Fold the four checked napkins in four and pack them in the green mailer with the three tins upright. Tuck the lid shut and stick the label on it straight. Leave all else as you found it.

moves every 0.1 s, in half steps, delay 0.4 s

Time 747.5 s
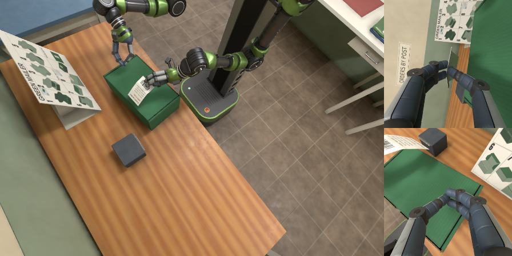C570 R441683392495574433400501509000t500496645i512505646m488504646e498663474 L472675362407517469511597519000t500506643i512493645m488493645e598677408

L489520538505496497500t500492496
L491518533505498497500
L493514528
L495510522504498500500
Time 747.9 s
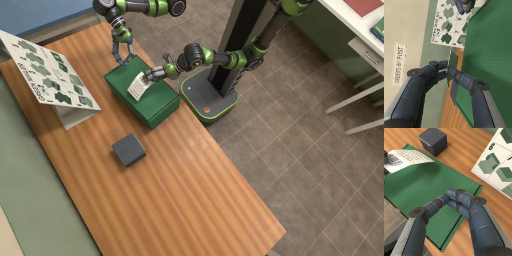C570 R441683392495574433400501509000t500496645i512505646m488504646e498663474 L470679370407519468511596524000t500506643i512493645m488493645e598677409

L498506514
hold
hold
hold
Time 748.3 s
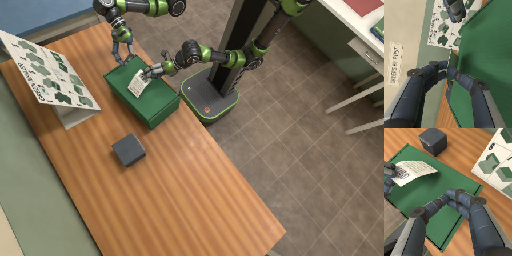C570 R441683392495574433400501509000t500496645i512505646m488504646e498663474 L468682375408521467512596526000t500506643i512493645m488493645e598677409

R503498496502504495500 L501502502
R502498490503510488500 L501506502
R502498486504518480500 L503508501
R501498484504522476500 L503510501
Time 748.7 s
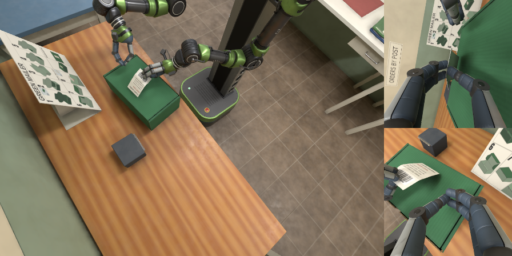C570 R441683392495574433400501509000t500496645i512505646m488504646e498663474 L468682375408521467512595527000t500506643i512493645m488493645e598677410

R500498482505524473500 L502510499
R500498480506526471500 L503510501
R500498478507528468500 L503508501505500496500
R500498478506530466500 L504508503509500491500
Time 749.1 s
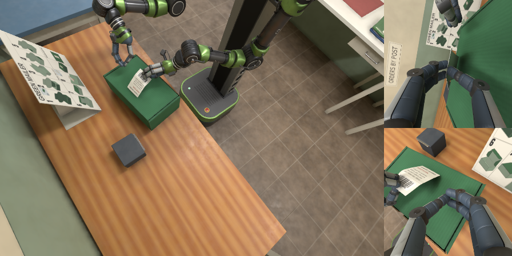C570 R441683390496576435402510517000t500496645i512505646m488504646e497663473 L468683376408521467512595527000t500506643i512493645m488493645e598677410

R502498477505532464500 L504506503514500487500
R501498475505532464500 L504506503515500484500
R503498474505532464500 L504506503515500484500
R505498473508532465500 L505506502515500484500
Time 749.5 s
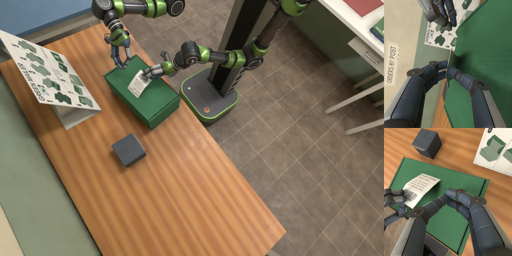C570 R441683386500579438409526532000t500496645i512505646m488504646e496662472 L468685376409524467514595529000t500506643i512493645m488493645e598677409

R507498472506532466500 L505508502516500486500
R507500472506530466500 L504506503514500487500
R509500472505528469500 L504504503511500490500
R511500473506528471500
